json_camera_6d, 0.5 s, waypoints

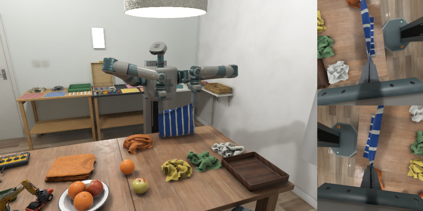R 12 47 1413, -1 95 32, 29 31 -90, 2. L 262 -1 1472, -1 95 32, -29 -31 91, 2. Base. Camera 712, 0 -95 -32
{"right": {"position": [0.012, 0.047, 1.413], "rotation": [0.957, -0.089, 0.278, 0.292, 0.312, -0.904], "gripper": 0.002}, "left": {"position": [0.262, -0.001, 1.472], "rotation": [-0.956, 0.089, -0.279, -0.292, -0.306, 0.906], "gripper": 0.002}, "base": [0.000, 0.000, 0.000]}

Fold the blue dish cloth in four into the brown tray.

{"right": {"position": [0.025, 0.105, 1.385], "rotation": [0.957, -0.089, 0.278, 0.291, 0.307, -0.906], "gripper": 0.001}, "left": {"position": [0.277, 0.059, 1.442], "rotation": [-0.956, 0.088, -0.280, -0.294, -0.301, 0.907], "gripper": 0.000}, "base": [0.000, 0.000, 0.000]}
